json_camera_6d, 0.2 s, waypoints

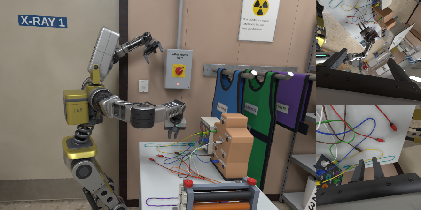R 81 175 1119, -9 79 60, -99 -1 -12, 22. L -22 -324 1334, 25 78 -57, 75 -53 -39, 110. Base. Camera 1385, 4 -97 -23
{"right": {"position": [0.081, 0.175, 1.119], "rotation": [0.090, 0.608, -0.789, -0.992, -0.015, -0.125], "gripper": 0.022}, "left": {"position": [-0.022, -0.324, 1.334], "rotation": [0.609, 0.326, 0.723, 0.751, -0.530, -0.394], "gripper": 0.110}, "base": [0.000, 0.000, 0.000]}

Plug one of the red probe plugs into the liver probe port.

{"right": {"position": [0.055, 0.196, 1.110], "rotation": [0.295, 0.659, -0.692, -0.926, 0.017, -0.378], "gripper": 0.022}, "left": {"position": [-0.022, -0.324, 1.334], "rotation": [0.609, 0.326, 0.723, 0.751, -0.530, -0.394], "gripper": 0.110}, "base": [0.000, 0.000, 0.000]}
